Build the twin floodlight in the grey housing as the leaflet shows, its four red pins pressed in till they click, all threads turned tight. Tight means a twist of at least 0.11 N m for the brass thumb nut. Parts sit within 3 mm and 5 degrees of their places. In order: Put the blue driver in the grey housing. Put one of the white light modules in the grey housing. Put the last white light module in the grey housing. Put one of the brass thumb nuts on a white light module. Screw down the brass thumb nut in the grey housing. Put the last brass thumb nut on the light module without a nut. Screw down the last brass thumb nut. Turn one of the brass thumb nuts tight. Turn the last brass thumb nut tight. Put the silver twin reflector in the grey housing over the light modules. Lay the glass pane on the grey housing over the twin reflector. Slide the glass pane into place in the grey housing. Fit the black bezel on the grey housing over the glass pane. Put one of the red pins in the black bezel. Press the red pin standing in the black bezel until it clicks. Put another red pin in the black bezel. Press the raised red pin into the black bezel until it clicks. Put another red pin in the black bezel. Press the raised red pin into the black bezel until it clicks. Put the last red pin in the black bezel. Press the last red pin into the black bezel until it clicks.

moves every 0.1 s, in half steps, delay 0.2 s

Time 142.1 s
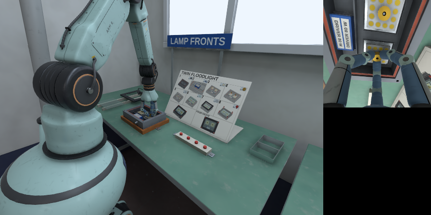C524 R483598446500600500597500523012t500487646i512507646m488506646e469460405

R500500500500610500500
R500500500500610500500
R500500500501610502500
R500500500501610502500
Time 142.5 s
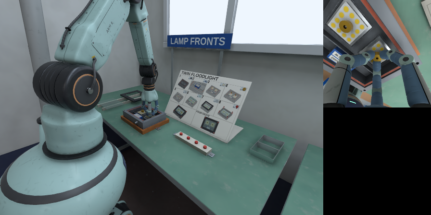C524 R483598446500600500577500436012t500487646i512507646m488506646e469460405

R500500500498610501500
R500500500498602501500
R500500500500564500500
R500500500500524500500
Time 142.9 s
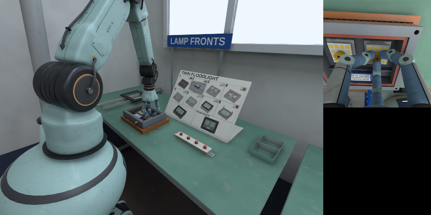C524 R483598446500600500507500400012t500487646i512507646m488506646e469460406

hold
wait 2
Rt500508496i490494494m510494494
Rt500499500i499500500m501500500
Rt500498500i502501500m498501500
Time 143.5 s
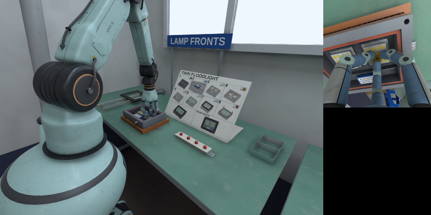C524 R483598446500600500496500400014t500485647i513508647m487507647e469460406

Rt500496500i503502500m496502500
Rt500494500i506503500m494503500
Rt500493500i506504500m494503500
Ri505503500m496502500
hold
R502500499500474500500t500501500m500501500
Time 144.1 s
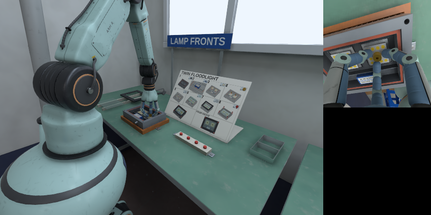C524 R483598446500600500496500400026t500478647i518510646m482510646e469460406

R503500500502432499500t500501500
R501500502502402499500i502501501
R500500500500392500500i500500501
R500500500499390498500i499499500
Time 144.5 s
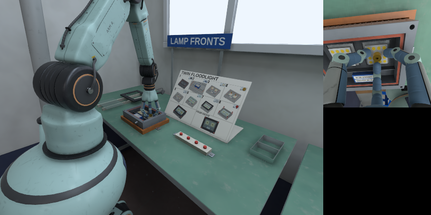C524 R483598446500600500530500405029t500478647i520512646m481511646e469460405

R500500500499388498500
R500500500500388500500
R500500500500390500500
R500500500500390500500
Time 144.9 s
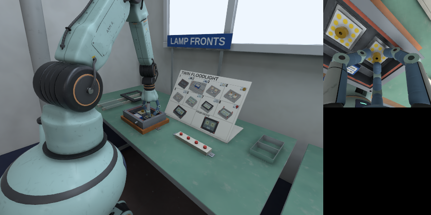C524 R483598446500600500590500457028t500478647i519511646m481511646e469460405

R500500500500388500500
R500502500500390500500
R500502500500390500500
R500500500500390500500m499501501
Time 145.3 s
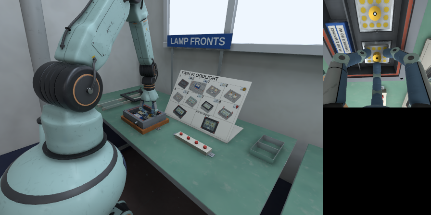C524 R483598446500600500593500538028t500478647i519511646m481510646e469460405

R500500500502388499500
R500500500500388497500
R500500500499390498500
R501500502500390500500
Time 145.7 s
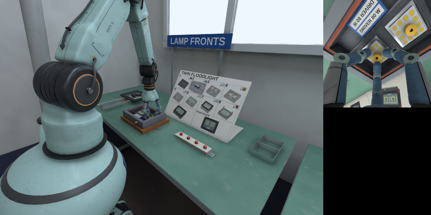C524 R483598446500600500535500594028t500478647i519511646m481511647e469460405

R501500502500390500500
R500500500499390498500
R500502500499390498500
R500500500500388500500
